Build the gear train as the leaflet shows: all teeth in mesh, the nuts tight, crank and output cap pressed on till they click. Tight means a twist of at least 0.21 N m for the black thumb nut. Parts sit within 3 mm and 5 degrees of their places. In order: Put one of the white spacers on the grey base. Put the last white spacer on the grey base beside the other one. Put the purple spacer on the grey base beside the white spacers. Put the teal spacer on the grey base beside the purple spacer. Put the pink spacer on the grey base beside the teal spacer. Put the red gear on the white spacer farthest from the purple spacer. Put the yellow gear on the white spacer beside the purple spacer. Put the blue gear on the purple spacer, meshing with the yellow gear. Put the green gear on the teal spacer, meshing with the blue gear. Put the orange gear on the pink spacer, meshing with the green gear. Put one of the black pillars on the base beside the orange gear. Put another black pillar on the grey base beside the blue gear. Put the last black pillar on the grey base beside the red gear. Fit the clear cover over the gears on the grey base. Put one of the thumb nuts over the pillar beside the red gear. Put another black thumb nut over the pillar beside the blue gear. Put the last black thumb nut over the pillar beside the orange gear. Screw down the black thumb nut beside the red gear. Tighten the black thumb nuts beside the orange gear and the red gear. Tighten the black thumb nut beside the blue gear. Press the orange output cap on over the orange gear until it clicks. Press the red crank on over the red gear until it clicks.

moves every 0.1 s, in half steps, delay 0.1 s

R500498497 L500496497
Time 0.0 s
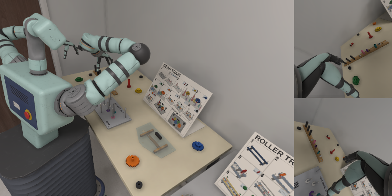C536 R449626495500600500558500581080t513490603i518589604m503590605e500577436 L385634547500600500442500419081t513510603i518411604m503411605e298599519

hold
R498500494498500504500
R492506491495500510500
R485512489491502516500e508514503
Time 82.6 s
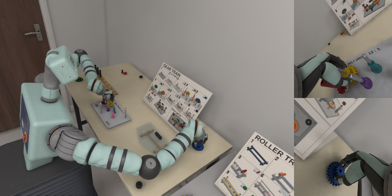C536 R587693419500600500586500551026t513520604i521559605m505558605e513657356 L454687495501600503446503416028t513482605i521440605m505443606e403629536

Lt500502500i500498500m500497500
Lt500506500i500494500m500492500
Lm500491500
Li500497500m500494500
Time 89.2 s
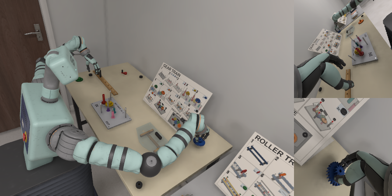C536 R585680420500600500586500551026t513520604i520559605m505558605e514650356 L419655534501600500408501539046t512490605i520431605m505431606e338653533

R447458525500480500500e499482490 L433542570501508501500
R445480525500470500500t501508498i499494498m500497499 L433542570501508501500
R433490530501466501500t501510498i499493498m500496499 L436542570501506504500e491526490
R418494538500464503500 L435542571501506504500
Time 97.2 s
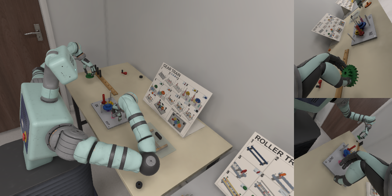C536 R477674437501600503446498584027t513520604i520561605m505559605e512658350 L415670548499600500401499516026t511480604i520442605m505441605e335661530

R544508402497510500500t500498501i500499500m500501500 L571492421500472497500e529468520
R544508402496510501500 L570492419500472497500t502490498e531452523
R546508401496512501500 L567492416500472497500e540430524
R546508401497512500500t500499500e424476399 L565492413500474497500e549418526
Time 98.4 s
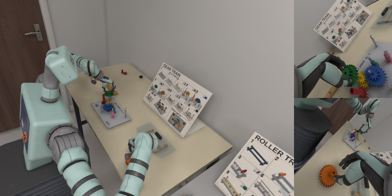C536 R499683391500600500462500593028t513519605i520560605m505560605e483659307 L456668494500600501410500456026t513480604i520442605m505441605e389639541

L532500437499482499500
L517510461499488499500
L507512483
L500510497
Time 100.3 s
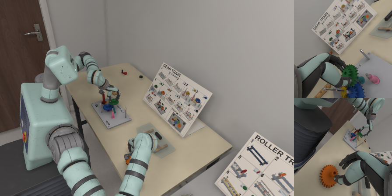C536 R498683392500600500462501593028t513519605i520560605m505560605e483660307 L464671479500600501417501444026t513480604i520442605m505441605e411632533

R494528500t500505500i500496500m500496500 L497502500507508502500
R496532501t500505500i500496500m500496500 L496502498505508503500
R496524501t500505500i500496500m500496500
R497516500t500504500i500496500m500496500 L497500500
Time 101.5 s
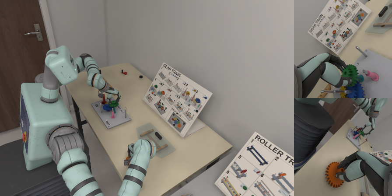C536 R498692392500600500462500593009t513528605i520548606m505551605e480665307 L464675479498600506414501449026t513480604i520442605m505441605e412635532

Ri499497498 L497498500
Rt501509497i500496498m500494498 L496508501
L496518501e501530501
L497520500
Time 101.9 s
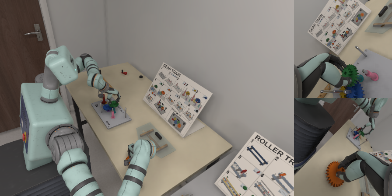C536 R498692392500600500462500593007t513530604i520549605m505550605e480665307 L464676479498600506414501449026t513480604i521442605m505441605e412637532

L497518500t500492498m500504498
L497514500t500497500i500501500m500502500
L497512500t500501500i500499500m500499500
L499506501t500502500i500498500m500499500
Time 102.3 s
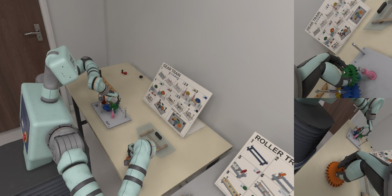C536 R498692392500600500462500593007t514530604i520549605m505550605e480665307 L464681479498600506414501449027t513481604i521441605m505440605e412641532

Lt500502500i500498500m500498500
L497498500t500502500i500497500m500498500
Lt500505500i500495500m500494500
Lt500505500m500495500
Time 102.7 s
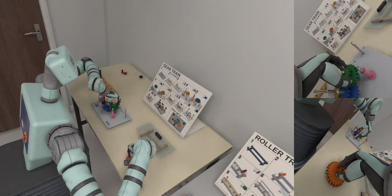C536 R498692392500600500462500593007t514530604i520549605m505550605e480665307 L464682479498600506414501449032t513483605i521438605m505438606e412641532

hold
Li499498500
R497492500 L496494501
R497480500 L496480501
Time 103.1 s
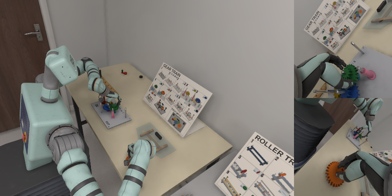C536 R498692392500600500462500593007t514530604i520549605m505550605e480665307 L464681479498600506414501449041t513487605i520434605m505434606e412641533

R495464507 L498464504t500496500i500503500m500504500
R485450529500498500500 L497446521t500494500i500505500m500505500
R473446554500496500500e553456533 L496440544499502499500m500506500
R464456577500494500500e568458552 L496462573t500499500i500502500m500501500
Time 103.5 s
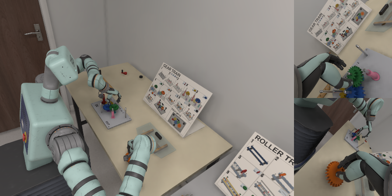C536 R497686394500600500462500592007t514530604i520549605m505550605e484660308 L464674481498600506414501449036t513485605i520436605m505436606e410636534

R458468591500492500500t500510497i499496499m499493497e575468570 L497488596497502500500t500496499i500501500m500503499e417546536
R457472597503492500500t500512497i498495499e577492587 L498498606497504500500t500499500i500502500m500501500e413550529
R457472597503494500500t500512496e574514605 L495498606t500497499i500501500m500503499e417538520
R454472596503494500500m500493497 L495496603499502499500t500493499i500503500m500504499
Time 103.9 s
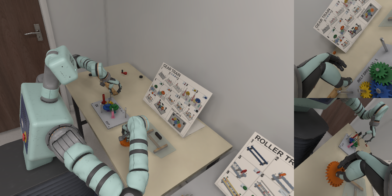C536 R487678416500600499456501590007t514530605i520549605m505550605e504653330 L463670504498600503412500452029t513481604i520440605m505440605e388643541

R453474595503492500500i499494498 L497496602499502499500t500499500i500500501m500501500
R454474596503492500500 L495498603499502499500t500496500i500502500m500502500
R453474598503492500500 L492498603499504499500t500504501i500499500m500498501
R454474596503492500500 L487496603499504499500
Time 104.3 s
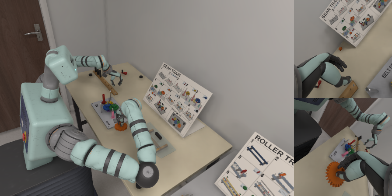C536 R479673434500600499452501588006t514530604i520549605m505550605e513654351 L463670524499600501412500453024t513478604i520440606m505442605e377646542

R454474596503492500500e508500627 L480496601i500499500
R455474594503492500500e497498623 L470496596500502497500
R458478588503492500500 L462496593499504499500e462508496
R466490570 L451494589500504500500
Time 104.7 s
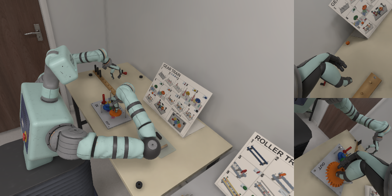C536 R468668458499600499446500584006t514530604i520548605m505550605e514652384 L457670550500600499410500456028t513481605i520440605m505441605e363646542

R474502547503496500500 L443496583503504500500
R487506522 L436496575503504500500
R496508504t499510497i499495498 L429494571501504501500
R499506499t499508498i499496499m500494498 L424494568500504500500
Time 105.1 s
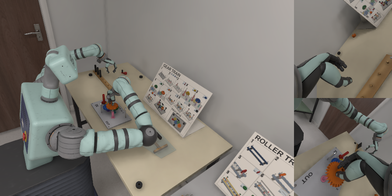C536 R463668467499600500444500583006t514530604i520548605m505550605e512652391 L446670567500600500409500459028t513481605i520440605m505441605e355644540

L422496566e462496488
R499498499i499497499 L421496565501502501500e474506491
L427500559501504501500e481506493
R500498497 L448512541e489510496
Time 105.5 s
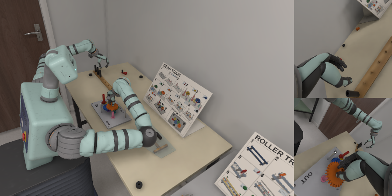C536 R463669467499600500444499583007t513529605i520548605m505550606e512654391 L426669584501600499408500461028t513481605i520440605m505441605e344642536

L469520522501502501500e497518500
L485518508
L496510498
L499504496
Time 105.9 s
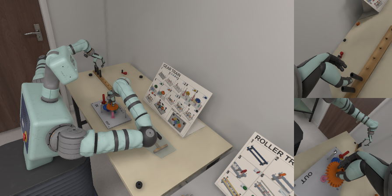C536 R463669467499600500444499583007t513529605i520548605m505550606e512654391 L420673589500600500407500463028t513481605i520440605m505441605e343645536

L499500496
hold
hold
hold
hold
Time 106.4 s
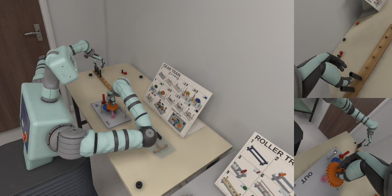C536 R463669467499600500444499583007t513529605i520548605m505550606e512654391 L420674589500600500407500463028t513481605i520440605m505441605e343645536

hold
R500496494 L499496493
hold
L498496494
R500498497
hold
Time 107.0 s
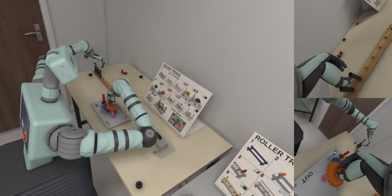C536 R463669467499600500444499583007t513529605i520548605m505550606e512653391 L421674589500600500407500463028t513481605i520440605m505441605e343645536

hold
R499498496503500497500 L499506496
R499500496504500496500 L499520496t500497500i500502500m500503500
R499502496504500496500 L500536497t500494500i500505500m500505500
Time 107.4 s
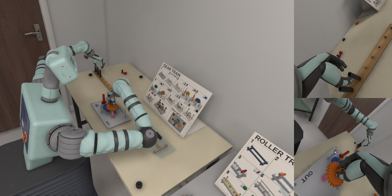C536 R464670467500600502444499583007t513529605i520548605m505550606e512654390 L421676588500600500407500463028t513481605i520440605m505441605e343645536

R500504497504500496500 L500544497m500505500
R500506497504500499500 L497536497t500495500i500505500m500505500
R499508496 L497522497t500496500i500505500m500505500
R499508496 L499508496t500496500i500505500m500505500
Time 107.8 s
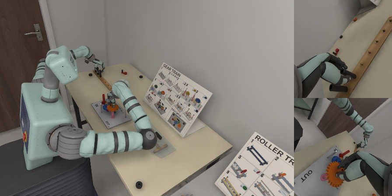C536 R464672467502600505444497583007t513529605i520548605m505550606e512656389 L421685589500600500407500463015t513474605i520446605m505447606e342651535

R499510496 Lt500496500i500505500m500506500
Lt500495500i500505500m500502500
Lt500496499i500501500m500502499
Lt500491497i499502499m500503498
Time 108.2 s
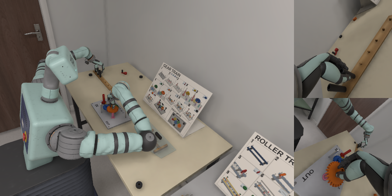C536 R464673467502600505444497583007t513529605i520548605m505550606e512657389 L421686588500600500407500463010t513473605i520450606m505450606e342651535

Lt501487495i499505497m500506496
R499498499 Lt501488496
R500504497 Lt501488496i499507498m499508497
R500510497t499507497i500498499m500495497
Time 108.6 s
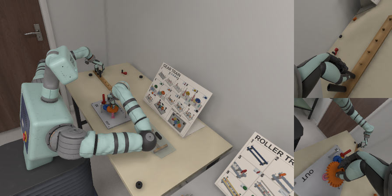C536 R464674467502600505444497583007t513529605i520548605m505550606e512658389 L421686589500600500407500463009t513471604i520450605m506450605e342651535

R500514497t500503499i500499500m500498499
R500514497t500499500i500501500m500501500
R500508497t500499500m500501500
Rt500498500i499502500m500502500
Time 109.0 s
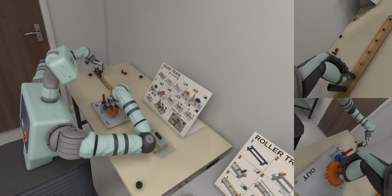C536 R464677467502600505444497583010t513528605i520550606m505551606e512660388 L421686589500600500407500463008t513471604i520450605m505451605e342651535

Rt500497500i500502500m500502500
Rt500494500i500505500m500505500
Ri500506500m500505500
Rm500503500
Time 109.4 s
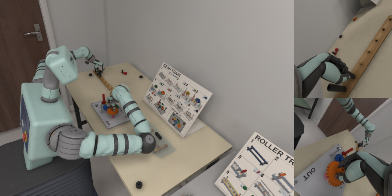C536 R464677467502600505444497583017t513524605i520553606m505555606e512660388 L421686589500600500407500463008t513471604i520450605m505451605e342651535

R497496497t500499500i500502500
L497494497
L497480497
R500494497 L503464492
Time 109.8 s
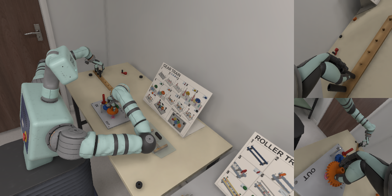C536 R464677467502600505444497583022t513522605i520557606m505557606e512660388 L421684589500600500407500463008t513471604i520450605m505451605e342650536

R500482497 L516452473
R503468495t500498500i500502500m500502500 L530450452
R524456484t500492500i500508500m500508500 L545462433
R547458472t500487500i500513500m500513500 L556476421
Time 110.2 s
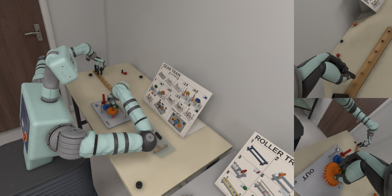C536 R465673466502600505444497583023t513522605i520558606m505558606e512658388 L426676582500600500407500463008t513471604i520450605m505451605e343645536

R569480457497500500500t500483500i500517500m500517500e509498447 L559482416
R584502450t500485500i500514500m500514500 L560482414
R588510449499500501500m500509499 L560482414e546512516
R588512449 L560482414e553524517
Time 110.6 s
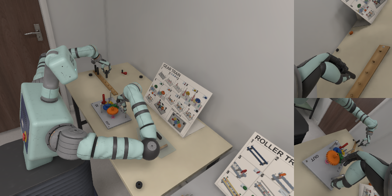C536 R484670456501600504444498583060t513503605i520576606m505576606e514656372 L442672561499600500407500462008t513471604i520450605m505451605e349641538

R588512449497500500500 L558482414
R588512449 L553484413
R588510449497502500500 L551482410t500488496m500506498
R588510449 L550482408500500500500
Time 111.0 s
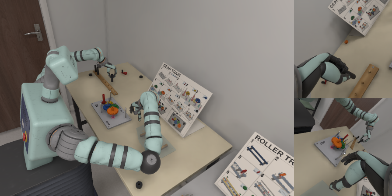C536 R504673445501600503444498583063t513501605i520577606m505577605e514657359 L455669542500600500407500462008t513471604i520450605m505451605e361644541

R588512449497500500500 L547482408
R588512449497500500500 L543484406499500499500
R587510450496500498500 L538484405
R578512455496500498500 L537484403
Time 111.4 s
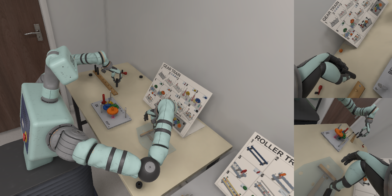C536 R524676434500600501444499583063t513501605i520577606m505577605e513656353 L465666522500600501408500462008t513471604i520450605m505451606e378644542

R554520468 L534484403e590498487
R529526482 L531484403
R512520492 L529484403
R501510499 L527484401
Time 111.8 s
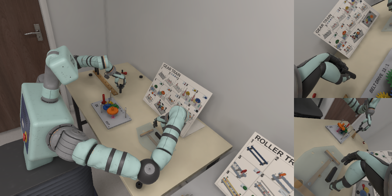C536 R533681430500600500444500583063t513501605i520577606m505577605e512658352 L473663500500600501407500462008t513471604i520450605m505451606e398641539

R497504500 L526482402
L526482402e585474454
R497498500 L526484402e581478450
Re499510508 L522488411e571478448
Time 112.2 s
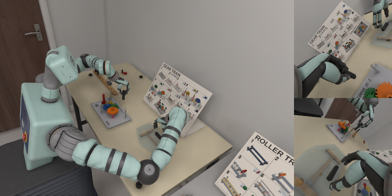C536 R533682430501600500444501583063t513501605i520577606m505577605e512658352 L480660478500600501407500462008t513471604i520450605m505451606e417633529

L517498434
L510508457
L503510479
L497508497
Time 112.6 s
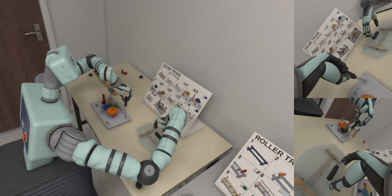C536 R533683429501600500444501583063t513501605i520577606m505577605e512659352 L483662467500600500408500462008t513471604i520450605m505451606e425631523

L496504501
L497502500i498507497m500507496
hold
hold
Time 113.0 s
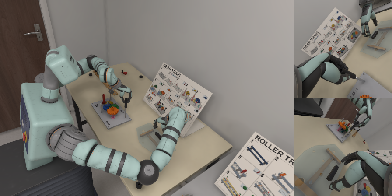C536 R533683430501600500444501583063t513501605i520577606m505577605e512659352 L483663467500600500407500462008t513471604i520450605m505451605e425632523

hold
hold
hold
R496496501 L496496504
R494496502
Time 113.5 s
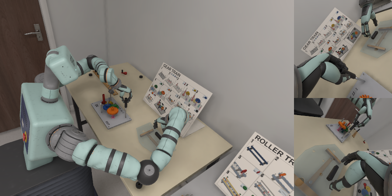C536 R533683430501600500444501583063t513501605i520577606m505577605e512659352 L483663468500600500407500462008t513472604i519450605m505451605e425632523

L497498503
L496498501
hold
hold
